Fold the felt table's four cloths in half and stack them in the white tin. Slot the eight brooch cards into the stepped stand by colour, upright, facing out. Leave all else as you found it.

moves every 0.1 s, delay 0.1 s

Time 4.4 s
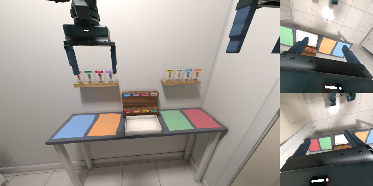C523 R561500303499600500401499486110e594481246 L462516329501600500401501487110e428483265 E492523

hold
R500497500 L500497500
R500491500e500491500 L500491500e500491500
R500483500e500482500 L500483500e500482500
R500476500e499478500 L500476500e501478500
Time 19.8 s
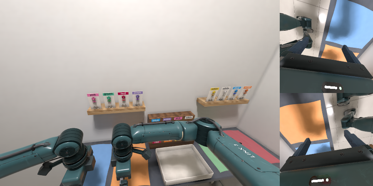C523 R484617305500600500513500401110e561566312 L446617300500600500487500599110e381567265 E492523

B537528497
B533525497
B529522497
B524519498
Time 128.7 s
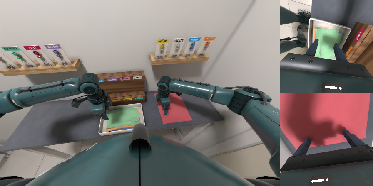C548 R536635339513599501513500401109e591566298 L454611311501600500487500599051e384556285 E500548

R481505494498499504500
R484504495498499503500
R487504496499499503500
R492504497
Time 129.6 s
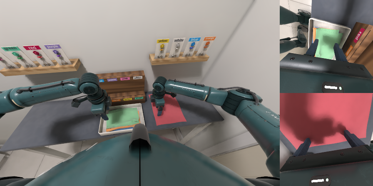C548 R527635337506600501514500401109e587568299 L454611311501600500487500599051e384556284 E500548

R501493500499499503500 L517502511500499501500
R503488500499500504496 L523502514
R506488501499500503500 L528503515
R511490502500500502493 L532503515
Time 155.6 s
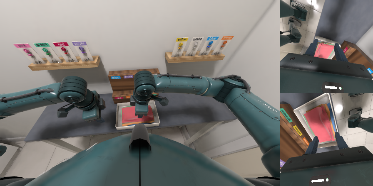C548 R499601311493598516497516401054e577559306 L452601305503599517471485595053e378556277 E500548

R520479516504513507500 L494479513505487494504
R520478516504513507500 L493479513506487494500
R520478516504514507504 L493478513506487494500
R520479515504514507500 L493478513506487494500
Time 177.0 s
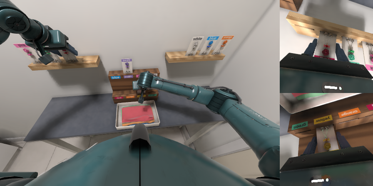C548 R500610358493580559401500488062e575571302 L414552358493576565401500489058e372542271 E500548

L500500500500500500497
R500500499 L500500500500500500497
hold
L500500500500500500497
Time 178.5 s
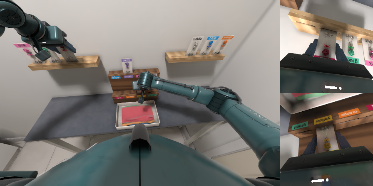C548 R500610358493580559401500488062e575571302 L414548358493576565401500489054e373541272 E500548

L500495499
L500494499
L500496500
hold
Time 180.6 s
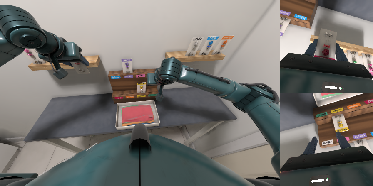C548 R519585344493580560401500489062e594561297 L431559345493578562401500489054e375544275 E500548

R524477503 L521520501499500499500e510506513
R523477503501500500500 L521520502
R523477502 L521519502
R524477502 L521520501499501500500
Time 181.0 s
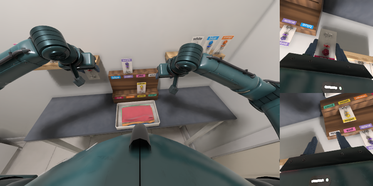C548 R530575345493579561401500489062e602556294 L441568346493579561401500489054e379547282 E500548

R524476502 L521520502
R524476502501500500500 L520520502499500500500
R524477503 L520520502
R524478505e513486489 L519521503499500500500
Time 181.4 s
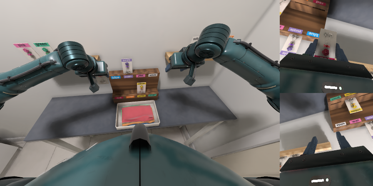C548 R540564346493578562401500489062e609551289 L450577346493580560401500490054e385552287 E500548

R524479508501501500500 L517522505
R525481513 L513521507
R525484517501500500500 L510521507500500499500
R524485518 L509521509
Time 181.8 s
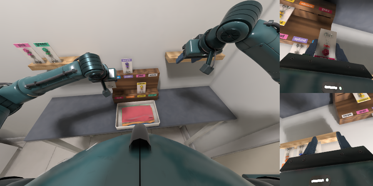C548 R551555350494577563401500490062e615546284 L457586348493580559401499490054e391557292 E500548

R524486518501500500500 L509522509e508507504
R521487516 L507519508
R518488514501500500500 L506515507
R514491511 L505512505
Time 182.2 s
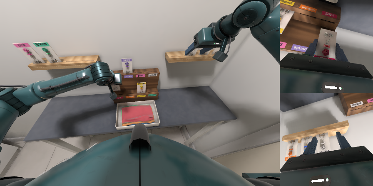C548 R561549358493577564401500489062e616544282 L461595352494580559401500489054e394561293 E500548

R510495507501501500500 L503509503
R505497504 L501504502
hold
hold
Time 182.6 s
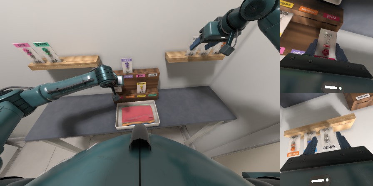C548 R566546361493576565401500490062e617543282 L462599354494580560401500489054e396562293 E500548

hold
R500502502 L500501500
R499503504 L500503501
R499504507 L500506501
R499505509 L500508501
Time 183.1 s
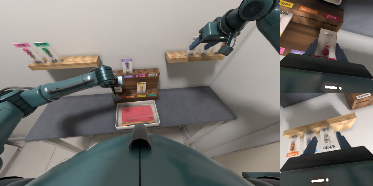C548 R566546362494576565401500490062e616543282 L462600354494580560401500489054e396563293 E500548

R499506511 L500508501
R499506512501499500500 L500507501500501500500
R499506513 L500506500
R499506513 L500505500
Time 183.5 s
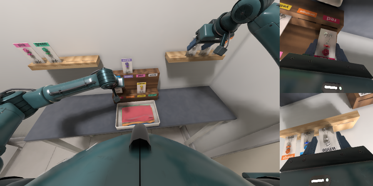C548 R565549367493576565401500489062e615544284 L462603354494580560400500490054e396564293 E500548

R498505512 L500505500
R499504510 L500504500
R500503507 L500503500
R499503505
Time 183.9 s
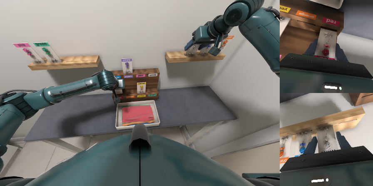C548 R565551372493575565401500489062e613545286 L462605354494580560400500490054e396565292 E500548

hold
R500500501
L500500500
hold
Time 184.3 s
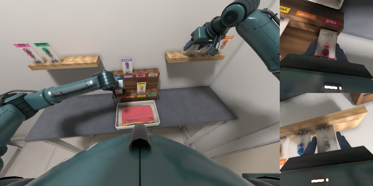C548 R564552374493575565401500489062e612546287 L462606354494580560400500490054e396565292 E500548

hold
L499502500
L499503500
L500504501
L500504501
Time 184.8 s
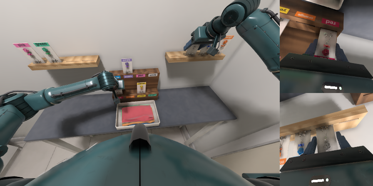C548 R564552374493575565401500489062e612546287 L462607354494580560400500490054e396566292 E500548

L500500500
hold
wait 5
L501499500
hold
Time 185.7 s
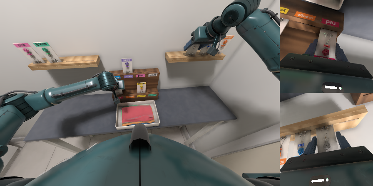C548 R564552374493575565401500489062e612546287 L462607354494580560400500490054e396566292 E500548

L501499499
L501499499
hold
L500499500
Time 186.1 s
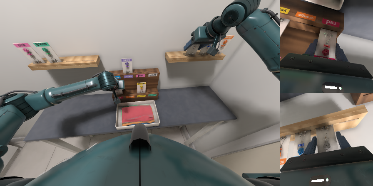C548 R564552374493575565401500489062e612546287 L462607354494580560400500490054e396566292 E500548

hold
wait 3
L500501500
L500503500
L500504500
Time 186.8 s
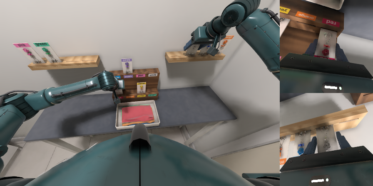C548 R564552374493575565401500489062e612546287 L462606354494580560400500490054e396566292 E500548

L500505500
L500505500
L500504500
L500504500
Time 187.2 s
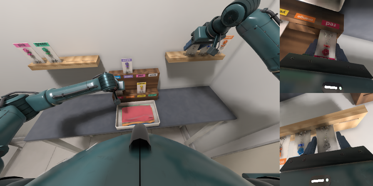C548 R564552374493575565401500489062e612546287 L462609354494580560400500490054e397567292 E500548

L500504500
L500504500
hold
L500500500
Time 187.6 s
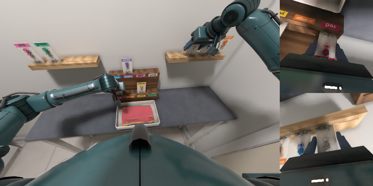C548 R564552374493575565401500489062e612546287 L462610354494580560400500490054e397567292 E500548

hold
hold
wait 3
L500500500500500500508
hold
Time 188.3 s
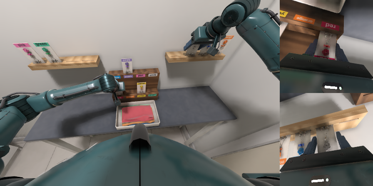C548 R564552374493575565401500489062e612546287 L462610354494580560400500490054e397567292 E500548

hold
hold
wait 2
R500500500500500500497
hold
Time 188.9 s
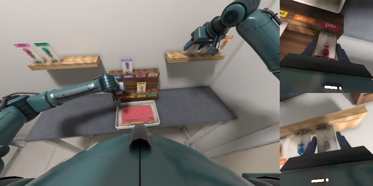C548 R564552374493575565401500489062e612546287 L462610354494580560400500490062e397567292 E500548

R500500500500500500497
hold
R500500500500500500497
hold
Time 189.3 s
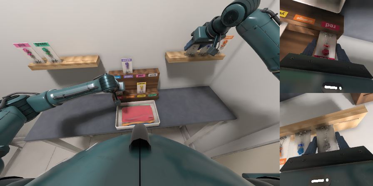C548 R564552374493575565401500489055e612546287 L462610354494580560400500490062e397567292 E500548

R500500500500500500497
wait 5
R500499500
R500496500
R500494500
R500494499
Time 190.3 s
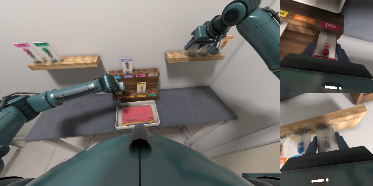C548 R564551374493575565401500489054e612545287 L462610354494580560400500490062e397567292 E500548

R500495499
R500495500
R500494500
R500494500
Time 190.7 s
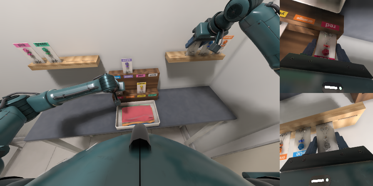C548 R565548373493575565401500489054e611544288 L462610354494580560400500490062e397567292 E500548

R500494500
R500494499
hold
R500499500
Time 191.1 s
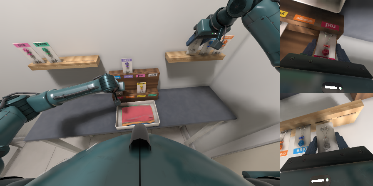C548 R565546373493575565401500489054e611543288 L462610354494580560400500490062e397567292 E500548

hold
hold
R500499496 L500498495
R501499491 L501496490
R502498486 L502493484
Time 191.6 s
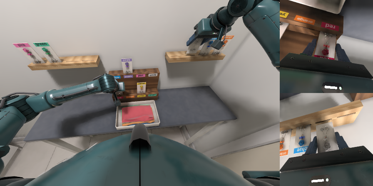C548 R565546372493575565401501489054e611543288 L462609353494580560400500490062e396567291 E500548

R502497482499500500500 L502490479
R500498478 L501487475
R498499477 L499485473
R492501483499500500500 L492482479
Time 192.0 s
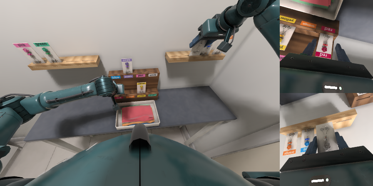C548 R565545364493576565401500489054e615543284 L463604343494580560400500491062e395567290 E500548

R486504490 L483478487
R481506496499500500500 L478477494e481483490
R480507498 L477477496501500500500e481482488
R479507499499500500500 L477477497e481483486
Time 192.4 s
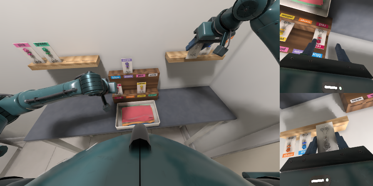C548 R559546360493576564401500489054e614544285 L455594338494580560400500490062e388562286 E500548

R478508500498500500500 L476477497
R478508500 L476477498500499501500
R479507499 L476477498
R479508499 L476476497501500500500
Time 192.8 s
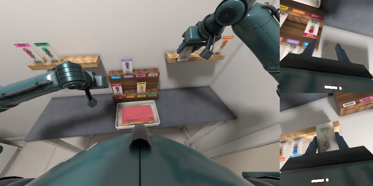C548 R549550359493578563401500489054e609545290 L445584337494579561401500490062e380555280 E500548

R478508499499500500500 L476477497501500500500
R478508500e488499510 L476477497
R479507500499500500500 L476477497
R479507499 L476477497501500500500
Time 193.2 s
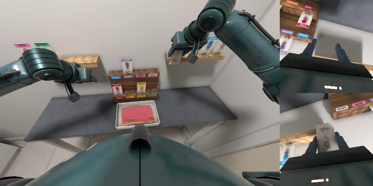C548 R540554359493578562401500489054e604546295 L434574335494579561401500490062e373549271 E500548

R478508499499500500500 L476477498
R479508500 L476477498
R479508501 L476476498501500501500
R480508503499500500500 L475478499
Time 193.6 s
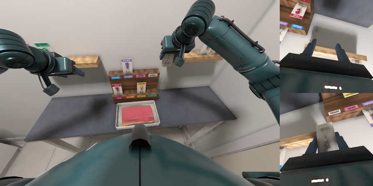C548 R530557359494579561401500489054e597547299 L424564334494578562401500490062e368543261 E500548

R482509506 L474480502
R485510511 L474482507501499500500
R486512516 L473483511
R488512518 L473485513501500500500
